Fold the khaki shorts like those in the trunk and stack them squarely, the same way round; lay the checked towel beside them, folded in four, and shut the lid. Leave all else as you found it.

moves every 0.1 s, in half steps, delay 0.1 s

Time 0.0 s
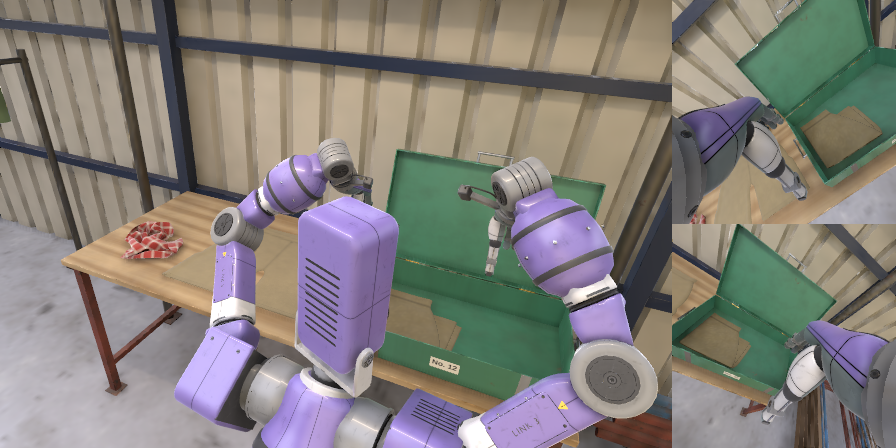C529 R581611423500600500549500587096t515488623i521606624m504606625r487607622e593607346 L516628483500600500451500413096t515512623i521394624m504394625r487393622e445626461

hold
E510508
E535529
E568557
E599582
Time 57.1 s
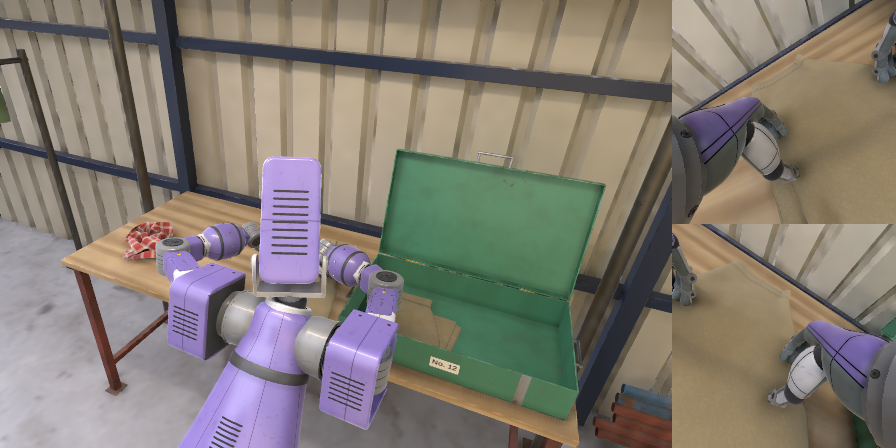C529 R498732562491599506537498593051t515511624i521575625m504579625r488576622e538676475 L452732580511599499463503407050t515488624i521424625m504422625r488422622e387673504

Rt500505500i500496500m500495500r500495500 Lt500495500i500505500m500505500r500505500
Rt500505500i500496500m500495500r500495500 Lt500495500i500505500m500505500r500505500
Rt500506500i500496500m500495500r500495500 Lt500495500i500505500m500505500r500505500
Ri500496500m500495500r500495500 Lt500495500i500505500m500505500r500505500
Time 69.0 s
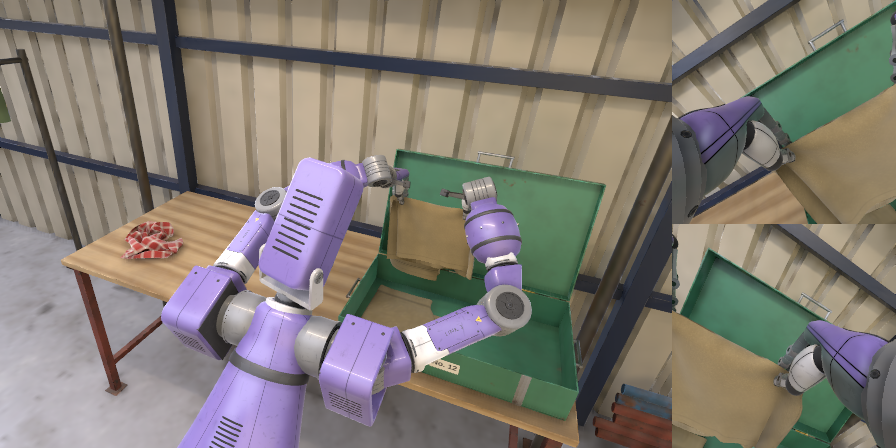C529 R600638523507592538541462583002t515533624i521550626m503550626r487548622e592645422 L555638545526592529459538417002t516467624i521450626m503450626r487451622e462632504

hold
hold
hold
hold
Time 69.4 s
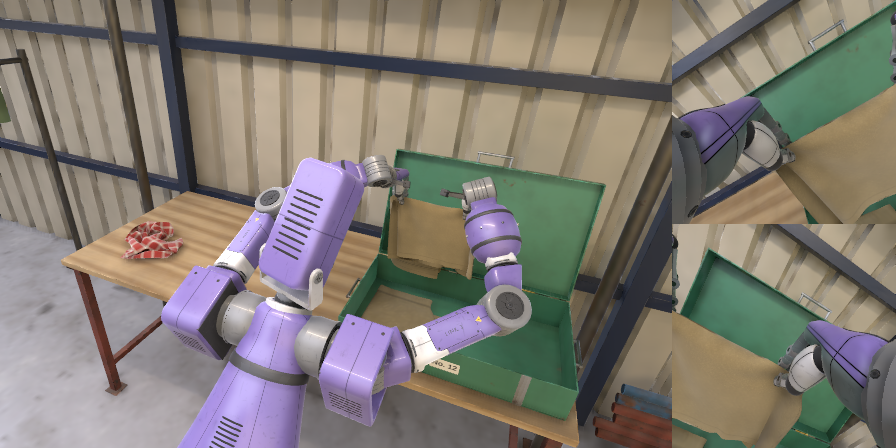C529 R600638523507592538541462583002t515533624i521550626m503550626r487548622e592645422 L555638545526592529459538417002t516467624i521450626m503450626r487451622e462632504

R504506505e500498500 L504506505
R506514511e500500503 L506514511
R508522517e500502503 L508524517
R508528519e501510507 L509528518
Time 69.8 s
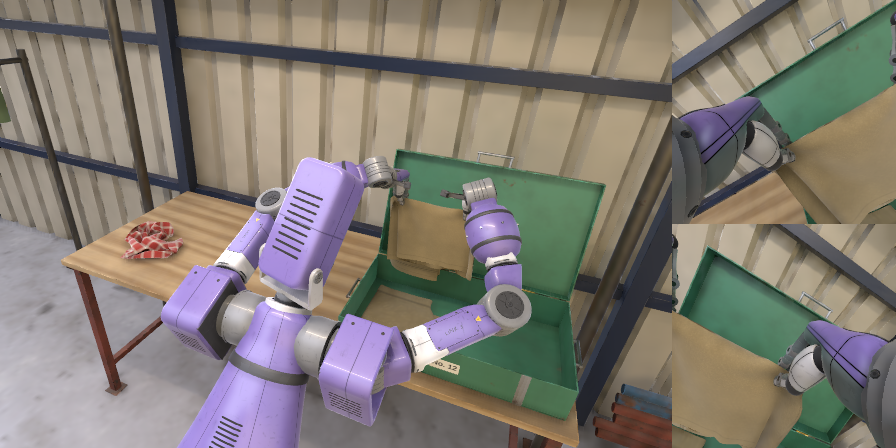C529 R600640524507592538541462583002t515533624i521550626m503550626r487548622e592645422 L556640546526592529459538417002t516467624i521450626m503450626r487451622e463633505

R509528518 L509530518
R508532517 L508530517
R510534515 L508534517
R508534514 L507534515
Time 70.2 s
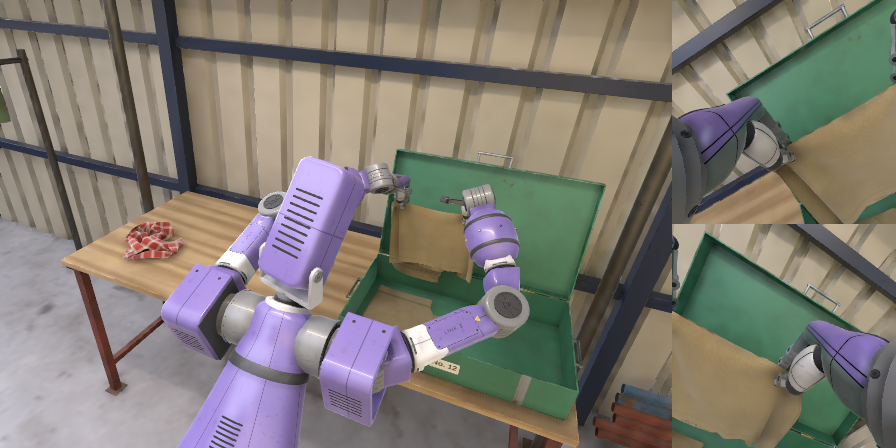C529 R602646528507592538541462583002t515533624i521550626m503550626r487548622e592648424 L558646550526592529459538417002t516467624i521450626m503450626r487451622e464636506

R506534511 L504536512e502514506
R505536509 L505534509e498510504
R503536507 L503534507
R503534507e503508495 L502534506
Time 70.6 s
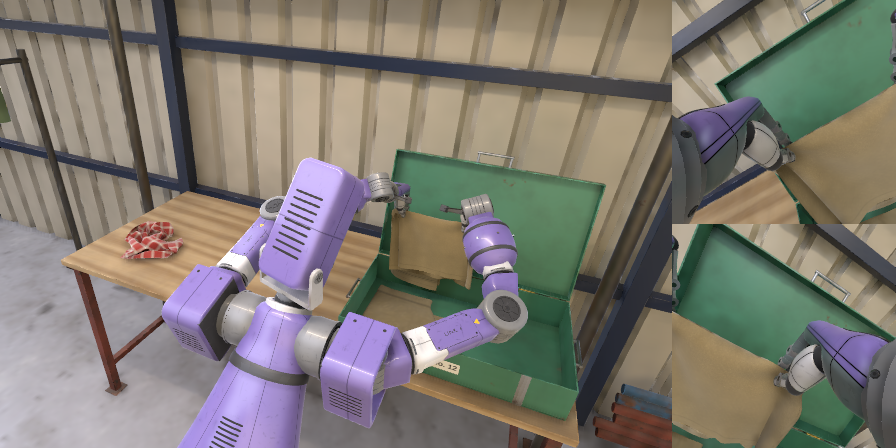C529 R603654531507592538541462583002t515533624i521550626m503550626r487548622e593652424 L559654553526592529459538417002t516467624i521450626m503450626r487451622e464640507

R502536506 L502536506
R501538504 L502538506
R502540503 L501538504
R501534502 L498538501
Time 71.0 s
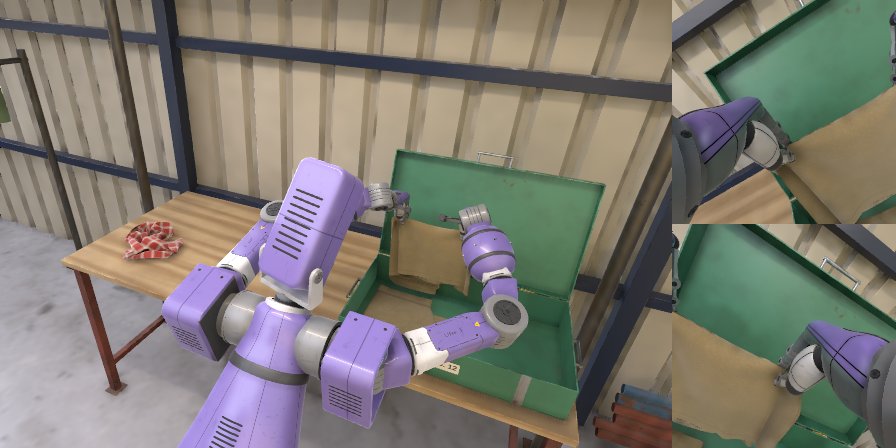C529 R604663532507592538541462583002t515533624i521550626m503550626r487548622e593655423 L560662554526592529459538417002t516467624i521450626m503450626r487451622e464644508

R497534493 L495536494
R493532485 L494534487
R489530480 L492528481
R490528478 L490528478
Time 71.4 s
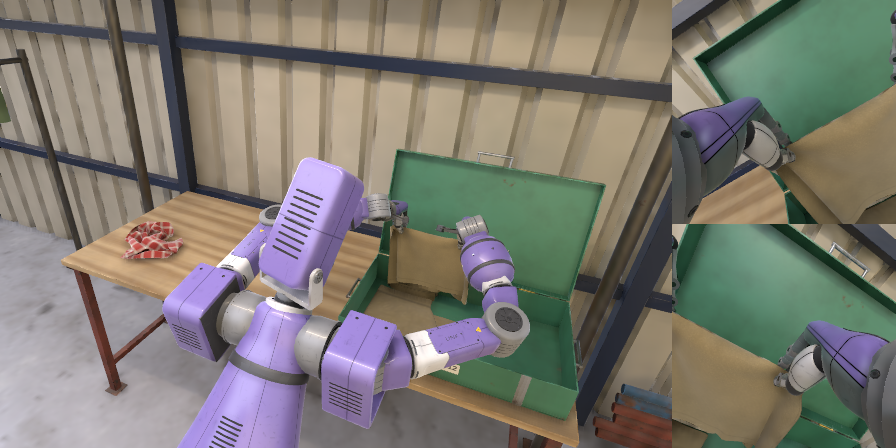C529 R603670531507592538541462583002t515533624i521550626m503550626r487548622e594658420 L560670553526592529459538417002t516467624i521450626m503450626r487451622e462648510

R490528478 L487528477
R490528478 L488528476
R490530478 L490530478e489506506
R490528478e504506473 L490528478
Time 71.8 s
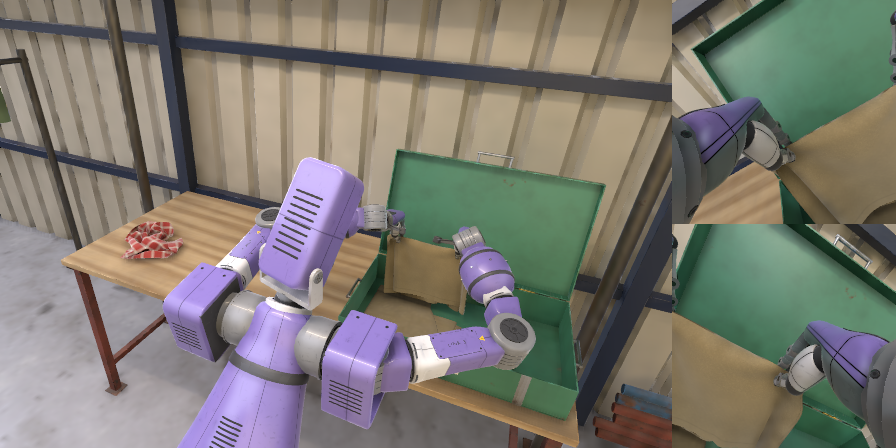C529 R601677526507592539541462583002t515533624i521550626m503550626r487548622e596662414 L557677547526592529459538417002t516467624i521450626m503450626r487451622e458651513

R492522481 L491520482
R493512488 L493514488
R498510494 L498510494498500501500
hold
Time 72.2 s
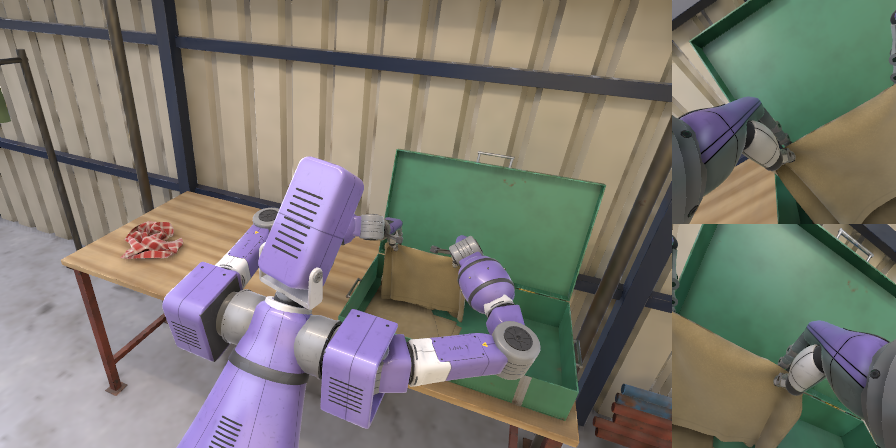C529 R599681523507592539541462583002t515533624i521550626m503550626r487548622e597662410 L555681544526592529459538417002t516467624i521450626m503450626r487451622e457652513

hold
hold
hold
hold
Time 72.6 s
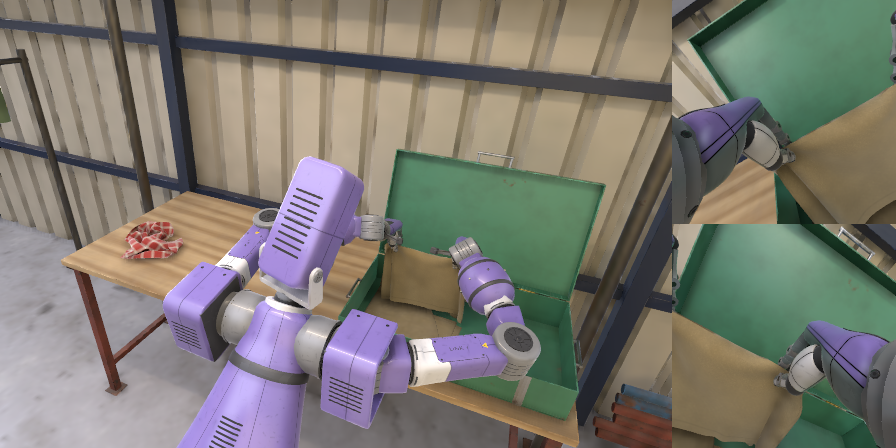C529 R599682522507592538541462583002t515533624i521550626m503550626r487548622e597663410 L555682544526592529459538417002t516467624i521450626m503450626r487451622e457652513

hold
hold
hold
hold
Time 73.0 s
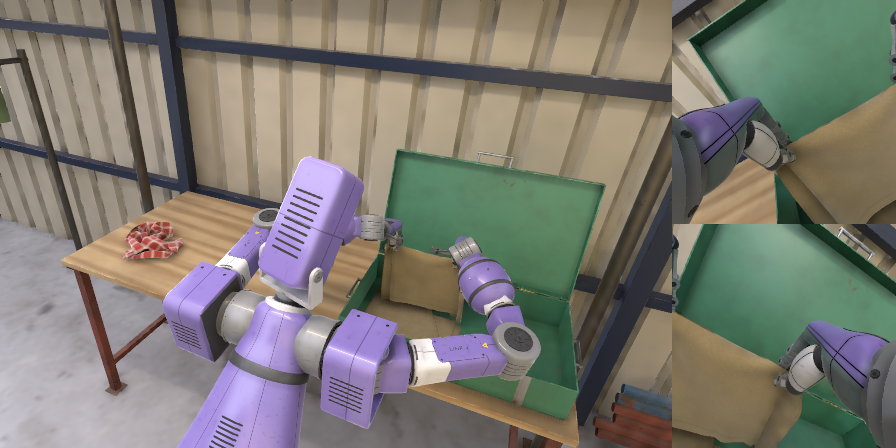C529 R599682522507592538541462583002t515533624i521550626m503550626r487548622e597663410 L555682544526592529459538417002t516467624i521450626m503450626r487451622e457652513

hold
hold
hold
hold
